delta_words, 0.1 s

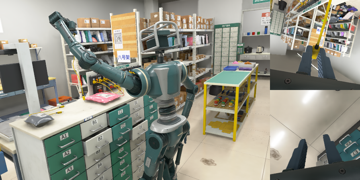R 383 931 1657, 1 100 0, -95 1 -32, 34. L -400 -76 1382, 18 35 92, -98 1 19, 13. Base. Camera 1515, -1 24 97, 100 6 0

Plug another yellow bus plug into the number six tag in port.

R right 0 L right 0 close 12 B501495500
